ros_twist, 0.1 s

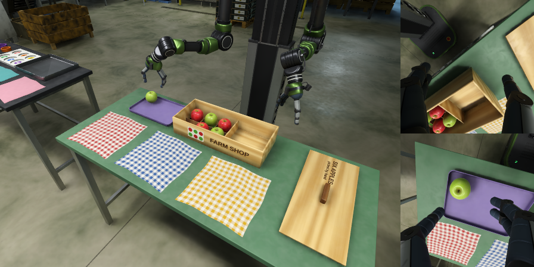R 430 -466 150, 1 -15 -99, -34 93 -15, 84, tips 0 -51 145, 12 50 147, -12 50 147. L 339 264 159, 0 0 -100, 69 72 0, 126, tips 0 75 145, 12 -74 147, -12 -74 147. Base. Camera 1309 396 772, -65 -41 -64, -53 85 0

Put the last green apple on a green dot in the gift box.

right_twist: {linear: {x: -0.004, y: -0.075, z: -0.147}, angular: {x: 0.02, y: -0.08, z: -0.16}}
right_gripper: {position: 0.085}
right_thumb: {thumb_x: 0.000, thumb_y: 0.000, thumb_z: 0.000}
right_index: {index_x: 0.000, index_y: 0.000, index_z: 0.000}
right_middle: {middle_x: 0.000, middle_y: 0.000, middle_z: 0.000}
left_twist: {linear: {x: 0.000, y: 0.000, z: 0.000}, angular: {x: 0.00, y: 0.00, z: 0.00}}
left_gripper: {position: 0.126}
left_thumb: {thumb_x: 0.000, thumb_y: 0.000, thumb_z: 0.000}
left_index: {index_x: 0.000, index_y: 0.000, index_z: 0.000}
left_middle: {middle_x: 0.000, middle_y: 0.000, middle_z: 0.000}
cmd_vel: {linear: {x: 0.000, y: 0.000}, angular: {z: 0.00}}
